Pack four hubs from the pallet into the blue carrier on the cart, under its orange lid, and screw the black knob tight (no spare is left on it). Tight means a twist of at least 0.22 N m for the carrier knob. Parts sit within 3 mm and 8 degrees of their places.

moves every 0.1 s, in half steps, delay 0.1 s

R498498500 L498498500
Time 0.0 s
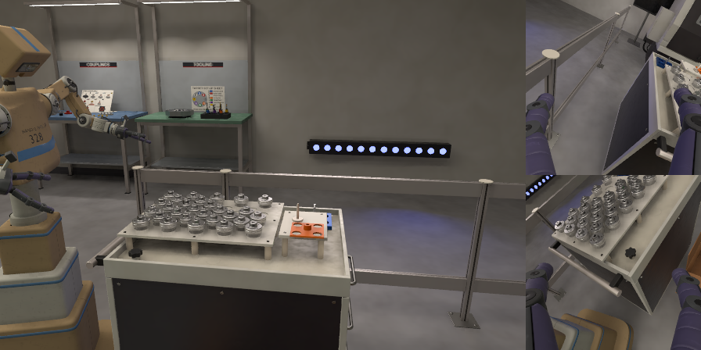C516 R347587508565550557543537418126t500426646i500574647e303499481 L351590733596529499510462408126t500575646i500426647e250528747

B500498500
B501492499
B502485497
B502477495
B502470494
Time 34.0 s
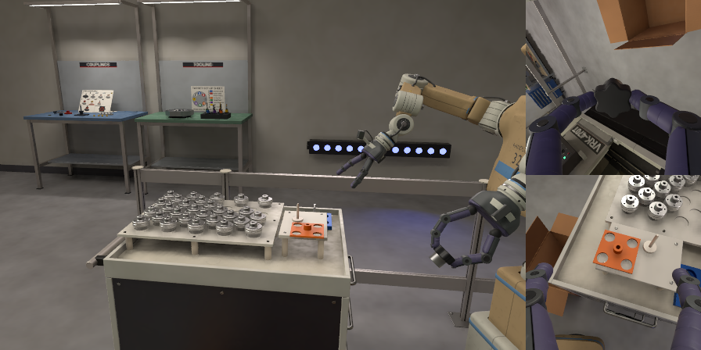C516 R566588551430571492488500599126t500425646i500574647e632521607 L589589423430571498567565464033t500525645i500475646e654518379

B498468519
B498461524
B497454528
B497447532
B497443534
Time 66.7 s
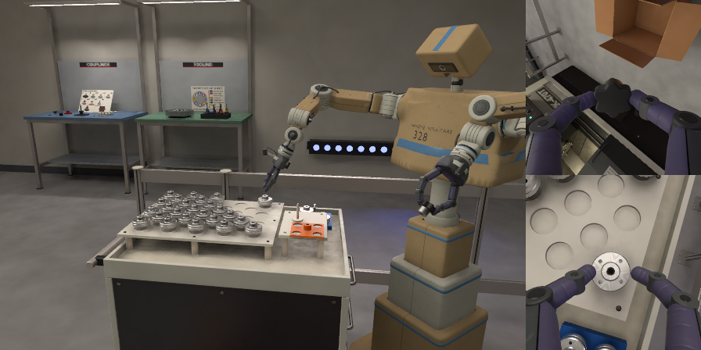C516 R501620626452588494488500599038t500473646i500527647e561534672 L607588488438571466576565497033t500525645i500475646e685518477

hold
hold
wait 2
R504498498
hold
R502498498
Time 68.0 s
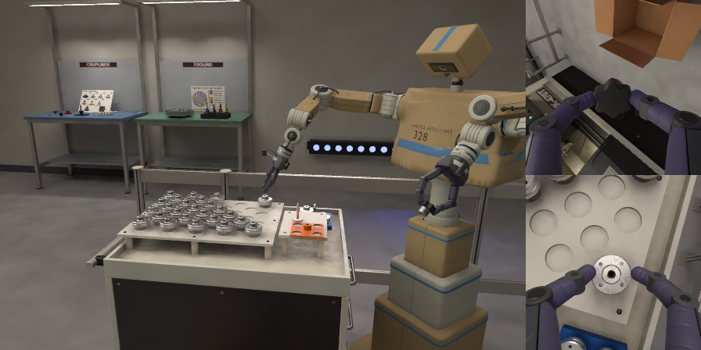C516 R502623626452588494488500599038t500473646i500527647e561536671 L607588488438571466576565497033t500525645i500475646e685518477

R504530502
R504514502
hold
hold
R502496500
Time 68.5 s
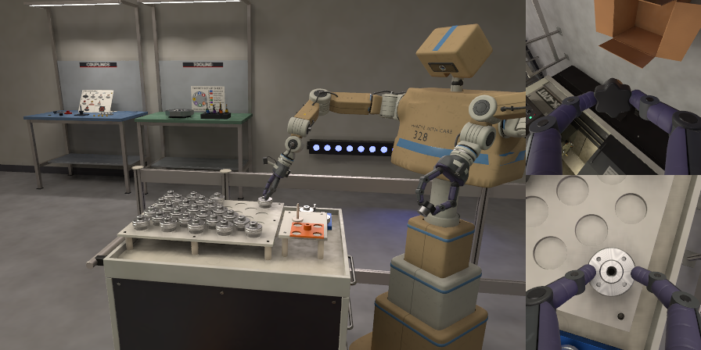C516 R502628626452587494488500599038t500473646i500527647e560539671 L607588488438571466576565497033t500525645i500475646e685518477

Rt500504500i500495500
hold
Rt500504500i500495500
Rt500504500i500495500
Rt500504500i500495500
Rt500499500i500495500
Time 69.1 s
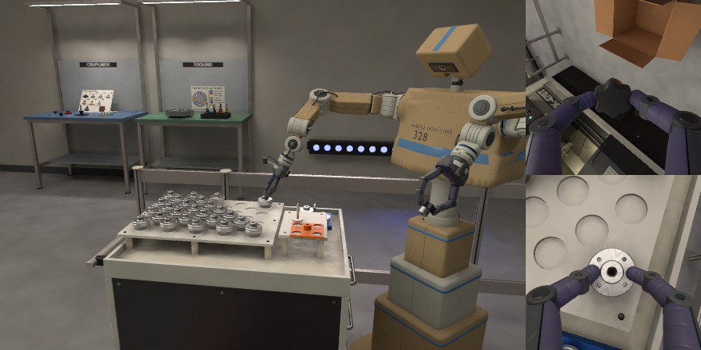C516 R502628626452587494488500599025t500478646i500520647e560539671 L607588488438571466576565497033t500525645i500475646e685518477

Ri500495500
Rt500505499i500493498
Rt500515495i500481492
Rt500523491i500470484
Rt500524489i500468482
Ri500467483
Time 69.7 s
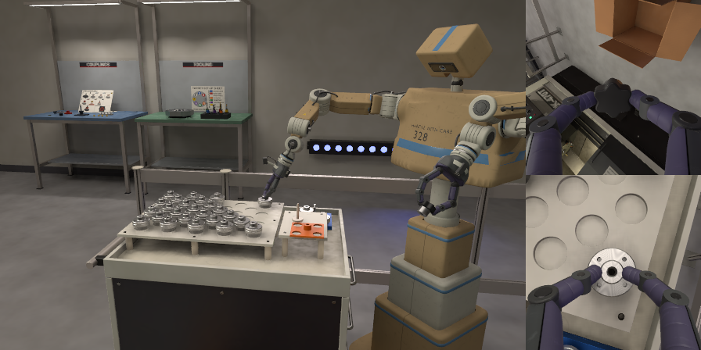C516 R502629626452588494488500599020t500480645i500516646e560539671 L607588488438571466576565497033t500525645i500475646e685518477

Rt500523490
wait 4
R502494502
hold
hold
hold
R504476500
R506456500500502500500
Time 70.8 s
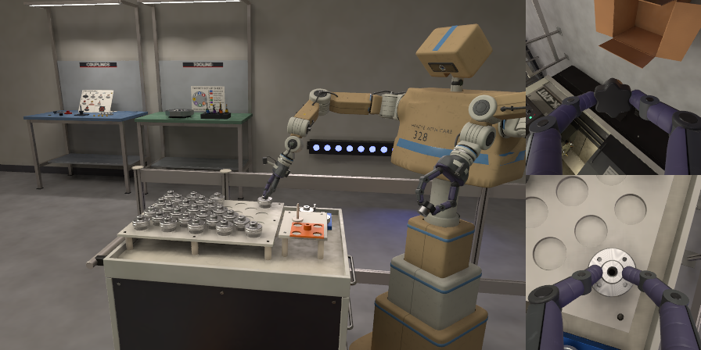C516 R502628626452588494488500599019t500480645i500517646e561538671 L607588488438571466576565497033t500525645i500475646e685518477

R524448501500506500500
R548450500500510500500
R574464501500514500500
R594482502500516500500
R604492500500518498500
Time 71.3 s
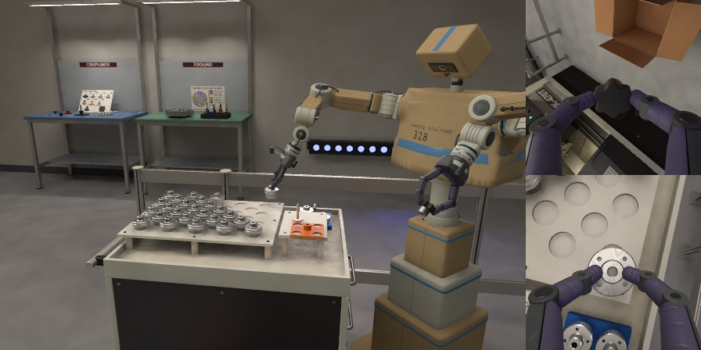C516 R514617626451587498497501600019t500480645i500517646e562532675 L607588488438571466576565497033t500525645i500475646e685518477

R604494500502518498500e497482466
R606494498502518500500e498466444
R606494500502518500500e503452426
R608498502502520498500e512446402
R602508504502520498500e518454391
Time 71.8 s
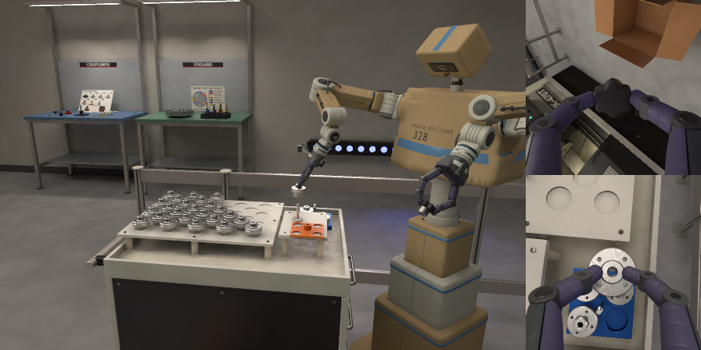C516 R542617626451587505513501599019t500481645i500517646e563522659 L607588488438571466576565497033t500525645i500475646e685518477

R592528506502518498500e519492389
R582548505502518498500e516524393
R552562502500516498500e513548416
R524566501500512498500
R510556502
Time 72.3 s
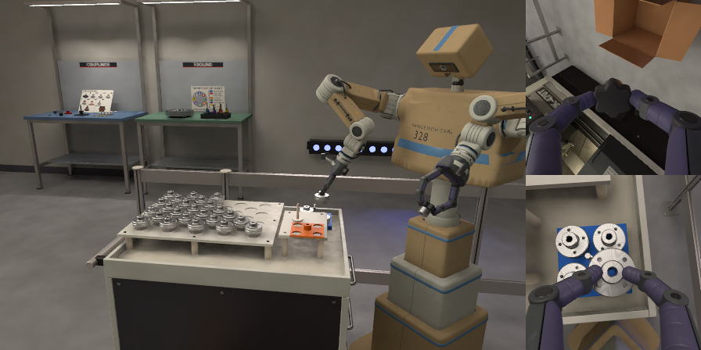C516 R561629627453587513528501596019t500481645i500517646e566529635 L607588488438571466576565497033t500525645i500475646e685518477

R504540504500502500500
R502518504
hold
hold
hold
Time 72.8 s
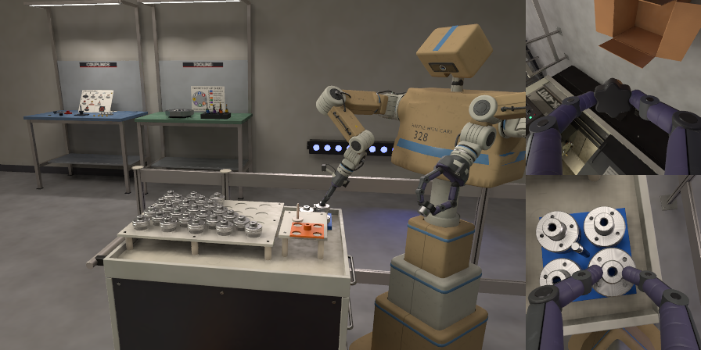C516 R561636627454587514530500595019t500481645i500517646e566534633 L607588488438571466576565497033t500525645i500475646e685518477

R502498500
R502500500
R504504498
R504506498
R504506500
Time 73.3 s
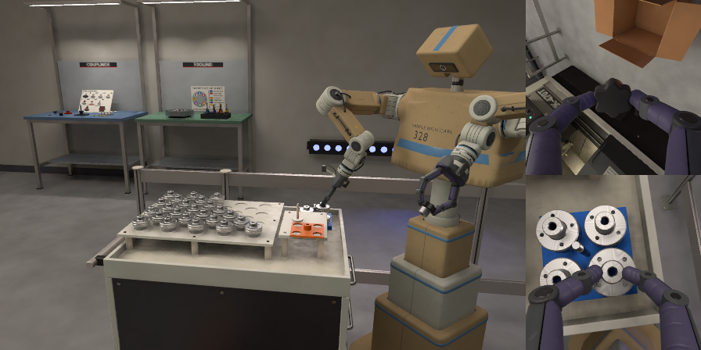C516 R562638627454587514530500595019t500481645i500517646e566536633 L607588488438571466576565497033t500525645i500475646e685518477

R502506502
R502508502
R502508502
R502508502
R502508502
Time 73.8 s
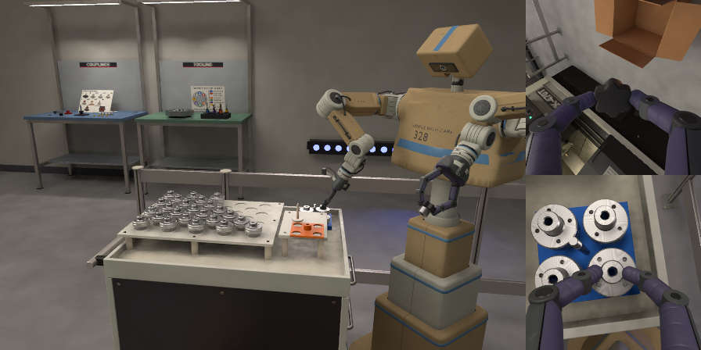C516 R562641627454587514530500595019t500481645i500517646e566538632 L607588488438571466576565497033t500525645i500475646e685518477

hold
hold
Rt500521491i500470484
Rt500510497i500486495
R502494502t500499500i500501500
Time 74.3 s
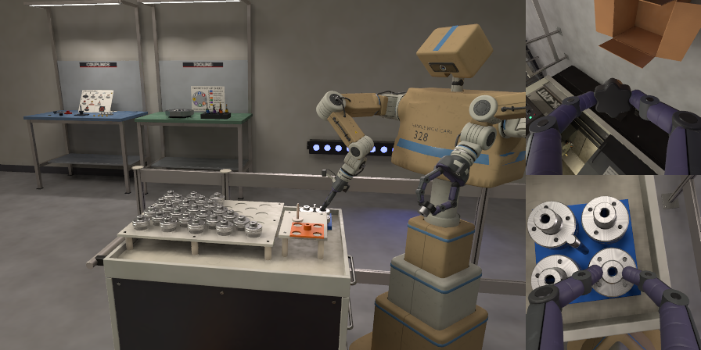C516 R562642627454587514530500595020t500480645i500517646e566539632 L607588488438571466576565497033t500525645i500475646e685518477

R502488502t500498500i500502500
R502470500500498500500t500496500i500504500
R500454494500494500500t500493500i500509500
R493440474500488502500t500495500i500508500
R484436449500482502500
